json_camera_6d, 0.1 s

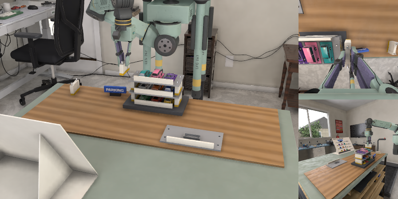R -102 -155 1328, -1 90 44, -95 -14 27, 13. Base. Camera 646, -1 -90 -45
{"arm": {"position": [-0.102, -0.155, 1.328], "rotation": [-0.300, 0.422, -0.855, -0.954, -0.140, 0.266], "gripper": 0.013}, "base": [0.000, 0.000, 0.000]}

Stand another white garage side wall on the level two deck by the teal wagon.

{"arm": {"position": [-0.066, -0.159, 1.328], "rotation": [-0.284, 0.431, -0.857, -0.959, -0.124, 0.255], "gripper": 0.008}, "base": [0.000, 0.000, 0.000]}
